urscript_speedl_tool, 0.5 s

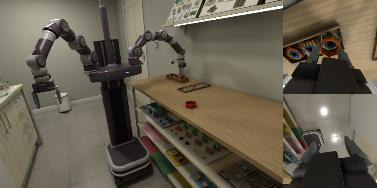R -524 288 797, 0 100 0, -92 0 -40, 94. L 370 402 1615, 0 100 0, -10 0 -100, 60. Base. Camera 478, -3 33 94, 100 10 0

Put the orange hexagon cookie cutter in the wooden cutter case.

speedl(in_tool([0.000, 0.000, 0.000, 0.00, 0.00, 0.00]), a=5) # right
rq_move(0) # right
speedl(in_tool([0.001, 0.001, 0.046, 0.00, 0.00, -0.02]), a=5) # left
rq_move(107) # left
set_base([0.000, 0.000, 0.000])
